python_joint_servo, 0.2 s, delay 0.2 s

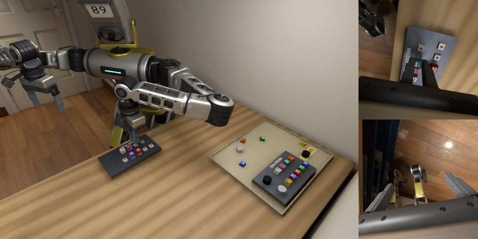R joints 102 52 -74 129 -68 105 -99, 306 -175 138, 0 0 -100, 0 -100 0, 110. L joints 86 54 -75 138 -83 100 -126, 288 171 55, 1 0 -100, 51 86 0, 17. Torso joints 267. Base. Camera 775 509 563, -76 -26 -59, -32 95 0
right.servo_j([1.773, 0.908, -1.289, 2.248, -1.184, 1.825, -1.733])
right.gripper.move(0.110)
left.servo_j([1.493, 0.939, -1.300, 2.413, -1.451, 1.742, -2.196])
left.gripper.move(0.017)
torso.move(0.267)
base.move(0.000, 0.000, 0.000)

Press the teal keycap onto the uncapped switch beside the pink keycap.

left.servo_j([1.463, 0.940, -1.322, 2.413, -1.490, 1.729, -2.201])
left.gripper.move(0.009)
